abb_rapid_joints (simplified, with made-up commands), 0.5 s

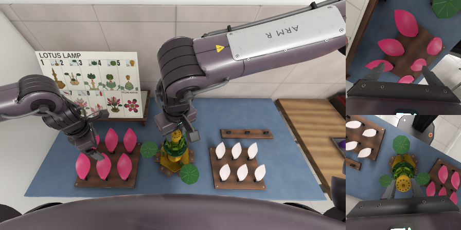R joints 118 16 -102 120 -73 21 164, 344 -8 211, 0 0 -100, -50 87 0, 39. L joints 124 74 -133 131 -76 0 83, 344 298 119, 1 0 -100, -87 -49 0, 104. Torso joints 718. Base. Head 0 54. Camera 127 1 627, 58 0 -81, 0 -100 0
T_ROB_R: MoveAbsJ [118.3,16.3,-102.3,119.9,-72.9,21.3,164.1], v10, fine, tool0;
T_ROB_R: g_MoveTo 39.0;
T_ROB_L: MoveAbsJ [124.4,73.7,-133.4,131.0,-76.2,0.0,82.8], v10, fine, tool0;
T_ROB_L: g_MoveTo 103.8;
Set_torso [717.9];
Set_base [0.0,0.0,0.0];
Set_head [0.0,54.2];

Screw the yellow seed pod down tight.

T_ROB_R: MoveAbsJ [118.2,16.8,-102.3,120.1,-72.7,21.1,164.2], v10, fine, tool0;
T_ROB_R: g_MoveTo 52.0;
T_ROB_L: MoveAbsJ [124.4,73.6,-133.3,130.9,-76.1,0.0,82.8], v10, fine, tool0;
Set_head [0.1,54.2];
